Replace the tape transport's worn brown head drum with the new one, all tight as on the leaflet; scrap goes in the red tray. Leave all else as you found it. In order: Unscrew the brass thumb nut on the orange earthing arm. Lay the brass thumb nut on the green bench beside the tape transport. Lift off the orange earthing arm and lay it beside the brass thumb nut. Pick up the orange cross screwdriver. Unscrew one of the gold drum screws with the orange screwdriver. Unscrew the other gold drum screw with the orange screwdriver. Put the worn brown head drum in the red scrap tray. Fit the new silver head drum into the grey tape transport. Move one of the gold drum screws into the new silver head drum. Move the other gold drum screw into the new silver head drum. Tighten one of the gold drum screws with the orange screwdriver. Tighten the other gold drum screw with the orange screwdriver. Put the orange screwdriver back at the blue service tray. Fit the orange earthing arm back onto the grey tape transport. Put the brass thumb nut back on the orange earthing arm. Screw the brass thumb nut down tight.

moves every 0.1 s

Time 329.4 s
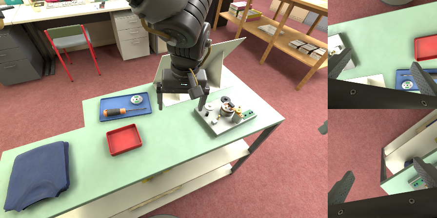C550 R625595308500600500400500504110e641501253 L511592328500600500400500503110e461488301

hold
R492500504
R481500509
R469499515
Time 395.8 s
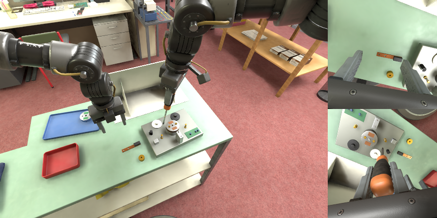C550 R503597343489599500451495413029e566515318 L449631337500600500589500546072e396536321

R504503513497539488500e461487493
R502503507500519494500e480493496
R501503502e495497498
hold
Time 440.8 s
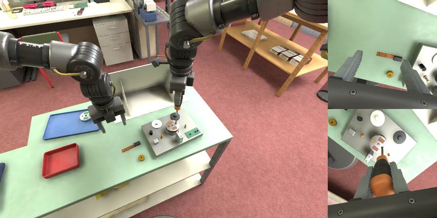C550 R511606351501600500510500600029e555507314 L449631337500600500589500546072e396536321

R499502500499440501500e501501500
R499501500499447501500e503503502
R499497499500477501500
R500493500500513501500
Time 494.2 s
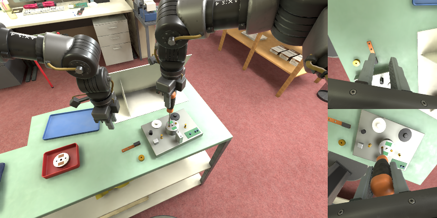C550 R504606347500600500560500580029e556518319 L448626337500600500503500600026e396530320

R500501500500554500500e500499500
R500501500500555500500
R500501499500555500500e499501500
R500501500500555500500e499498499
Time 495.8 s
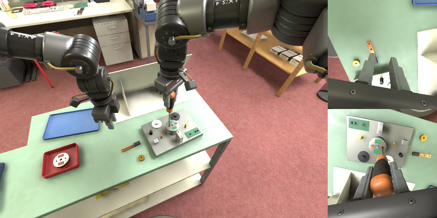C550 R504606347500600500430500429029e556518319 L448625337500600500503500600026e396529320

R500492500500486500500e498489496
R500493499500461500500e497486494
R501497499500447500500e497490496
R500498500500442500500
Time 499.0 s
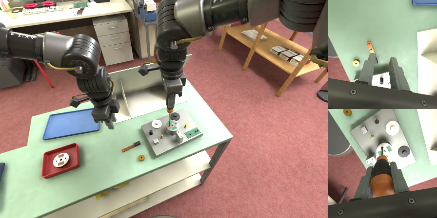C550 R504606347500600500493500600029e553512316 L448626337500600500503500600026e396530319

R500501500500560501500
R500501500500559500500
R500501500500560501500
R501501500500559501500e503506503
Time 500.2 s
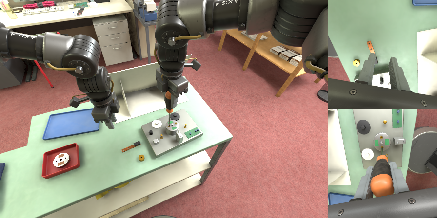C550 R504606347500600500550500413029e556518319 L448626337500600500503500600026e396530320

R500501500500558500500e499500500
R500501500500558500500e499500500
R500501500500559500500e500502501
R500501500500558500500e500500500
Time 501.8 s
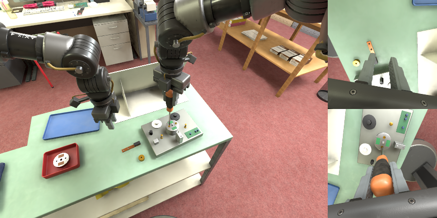C550 R504604347500600500586500449029e551506313 L448626337500600500503500600026e397530320

R501500500500441500500e496493495
R501500500500441500500e500498499
R500499500500441500500e500499500
R500499500500442500500e500498499
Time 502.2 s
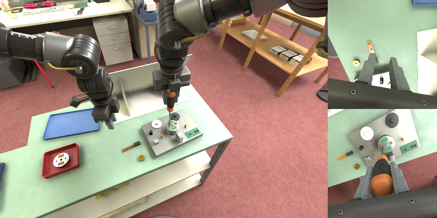C550 R504604347500600500593500536029e550505312 L448626337500600500503500600026e396530320

R500500500500442500500e501500500
R500500500500440500500e501501500
R500500500500441500500e501501501
R500500500500441500500e500500500
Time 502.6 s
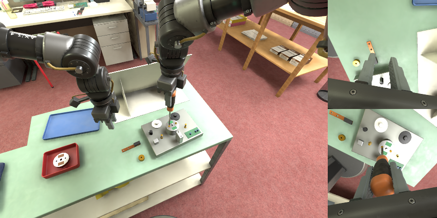C550 R504604347500600500530500595029e550504312 L448626337500600500503500600026e397530320

R500500500499441500500e501501501
R500500499499441500500e500501500
R500502500500443500500e499501500
R500505500500455500500e500503502
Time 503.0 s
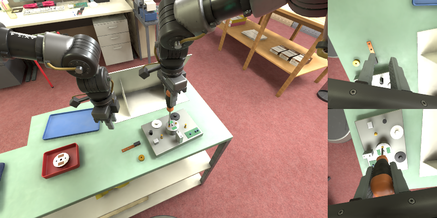C550 R504604347500600500445500583029e550505312 L448626337500600500503500600026e396530320

R500507499500470500500e499503502
R500505500500484500500
R500502499500495500500
hold
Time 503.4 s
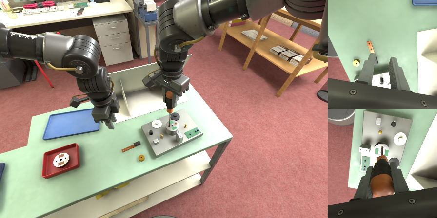C550 R504606347500600500423500564029e550506313 L448626337500600500503500600026e397530320

hold
R500501500499525500500
R500501500499550500500
R500501500500559501500
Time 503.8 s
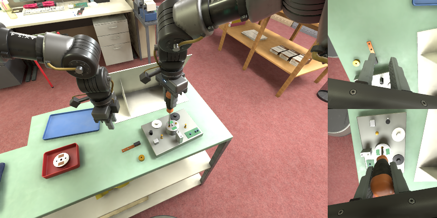C550 R504606347501600500451500587029e551508314 L448626337500600500503500600026e397530320

R501501500500559501500
R500501500500560501500
R500501500500560500500
R500501500500559500500
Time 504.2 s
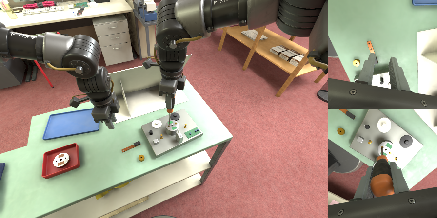C550 R504606347500600500537500593029e554514317 L448626337500600500503500600026e396530320

R501501500500560501500
R501501500500560501500
R500501500500559500500e501503501
R500501500500559500500
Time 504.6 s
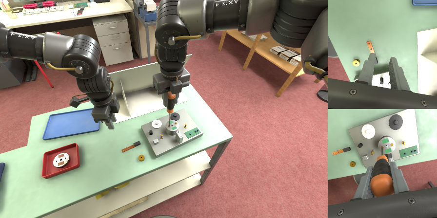C550 R504606347500600500596500529029e556518319 L448626337500600500503500600026e396530320

R500501499500559500500e500500500
R500501500500558500500e499498499
R500501500500558500500e499500500
R500501499500558500500e499500500
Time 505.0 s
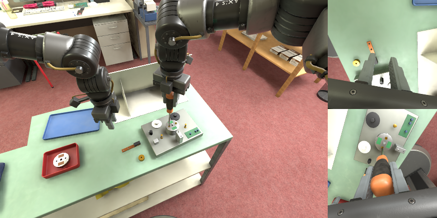C550 R504606347500600500583500444029e556518319 L448626337500600500503500600026e396530320

R500501500500559500500e500502501
R500501500500559500500e499500500
R500501500500560500500e499501500
R500501500500558500500e499501500
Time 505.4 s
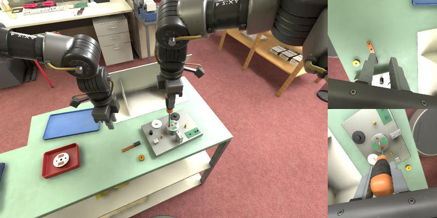C550 R504606347500600500507500400029e556518319 L448626337500600500503500600026e396530320

R500501500500558500500e499500500
R500501500500558500500e499502501
R500501500500553500500
R500496500499522500500
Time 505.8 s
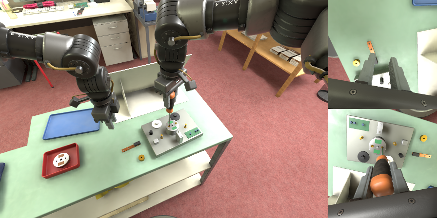C550 R504606347500600500430500429029e557519319 L448626337500600500503500600026e397530320

R500492500499487500500
R500492499500461500500
R500496499501447500500
R500499499500442500500
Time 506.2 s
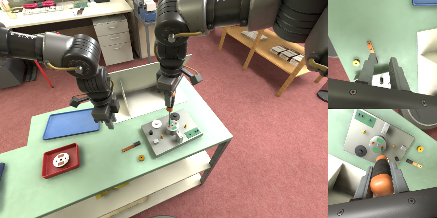C550 R504604347500600500470500405029e556516318 L448626337500600500503500600026e396530320

R500500500500441500500
R501500501500441500500e495486494
R501499500500441500500
R500499500500441500500
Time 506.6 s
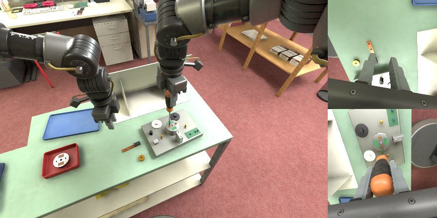C550 R504604347500600500556500417029e554511315 L448626337500600500503500600026e397530319

R500500499500442500500e493487492
R500499500501441500500
R500499500500441500500
R500499500500441500500e496494496
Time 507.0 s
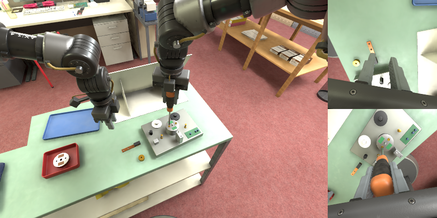C550 R504604347501600500600499492029e550505312 L448626337500600500503500600026e397530320

R500499500500442501500e501499500
R501500501500441501500e502500501
R501500500500441500500e500499500
R500500500500440500500e499500500
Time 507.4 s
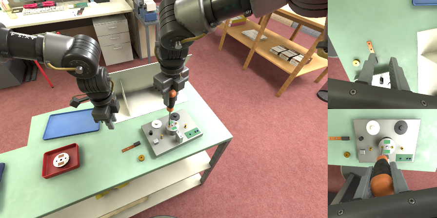C550 R504604347500600500569500573029e550505312 L448626337500600500503500600026e396530319

R499499500500441500500e500501500
R500499500500441500500e500500500
R500500500500441500500e500500500
R500501499500441500500e499500500
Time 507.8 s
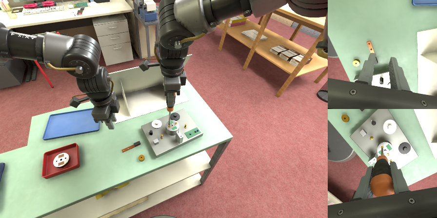C550 R504604347500600500485500599029e550505312 L448626337500600500503500600026e397530320

R500503499500444500500e500503501
R500505500500455500500
R500507500500469500500
R500504500500484500500
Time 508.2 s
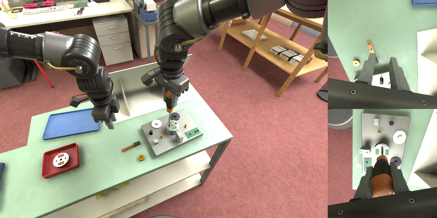C550 R504606347500600500427500568029e549505312 L448625337500600500503500600026e396529319

hold
hold
hold
R500501500500525500500
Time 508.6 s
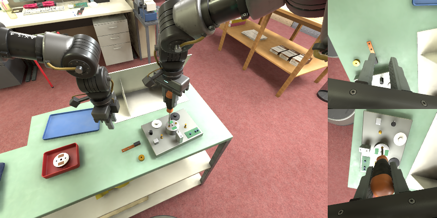C550 R504606347500600500426500568029e549505312 L448625337500600500503500600026e396530320

R500501500500550500500
R500501500500559501500
R501501500500559501500
R501501500500559501500
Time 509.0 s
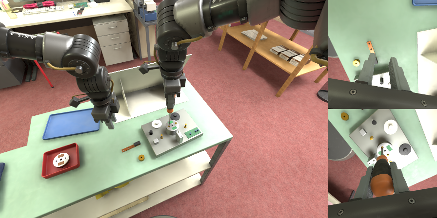C550 R504606347500600500504500600029e552510315 L448625337500600500503500600026e396529320

R500501500500559501500
R500501500500560500500
R500501500500560500500
R501501500500560501500
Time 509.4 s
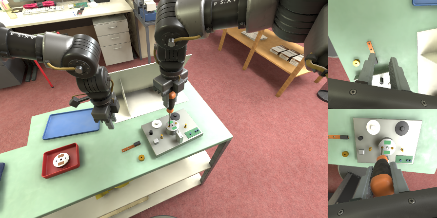C550 R504606347501600500581500559029e555516318 L448625337500600500503500600026e397529320

R501501500500559501500e504506503
R500501500500559500500
R500501499500558500500e499500500
R500501499500559500500e500499500
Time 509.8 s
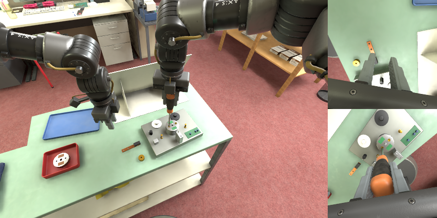C550 R504606347500600500596500473029e556518319 L448626337500600500503500600026e397530320

R500501499500559500500e499500500
R500501500500558500500e499501500
R500501500500558500500e499503501
R500501500500559500500e499500500
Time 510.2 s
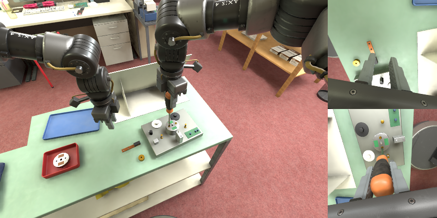C550 R504606347500600500540500408029e556518319 L448625337500600500503500600026e396530320

R500501500500559500500e499502501
R500501500500558500500e499500500
R500501500500559500500e499500500
R500501500500559500500e499500500
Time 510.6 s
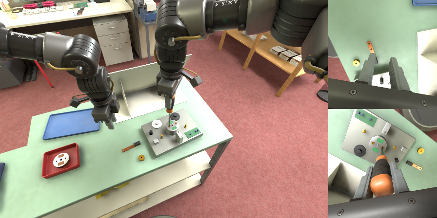C550 R504606347500600500453500412029e556518319 L448626337500600500503500600026e396530320

R500501500500552500500
R500496500500522500500
R500492500499486500500
R501493500499461500500
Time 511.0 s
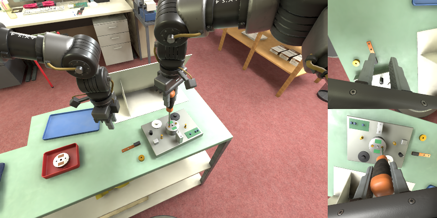C550 R504604347500600499442500419029e556518319 L448626337500600500503500600026e396530319

R500497499500447500500
R500499499501442500500
R500499500501442500500
R500499500500442500500e495486493
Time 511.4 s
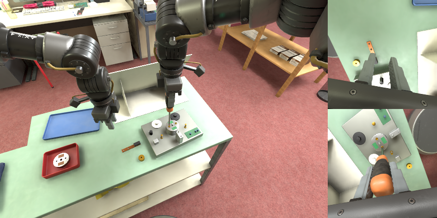C550 R504604347500600500525500403029e555513317 L448626337500600500503500600026e396530320

R500499500500441500500
R500499500500441500500
R500500500500441500500e493486492
R501500500500441500500
